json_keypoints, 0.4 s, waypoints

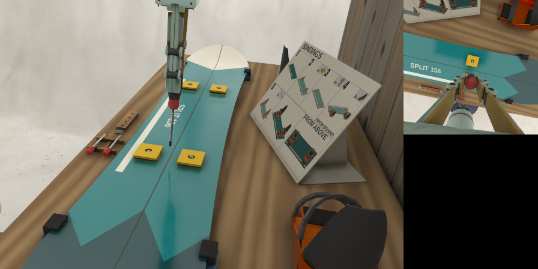R 22 -676 210, -1 2 -100, -100 -6 1, 32. Base. Camera -764 -834 483, 88 10 -46, 14 -99 7
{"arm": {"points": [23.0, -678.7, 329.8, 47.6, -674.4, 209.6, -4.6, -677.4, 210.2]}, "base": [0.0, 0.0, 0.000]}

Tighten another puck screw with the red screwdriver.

{"arm": {"points": [20.5, -693.4, 330.8, 36.6, -676.0, 211.2, 3.5, -704.4, 210.5]}}
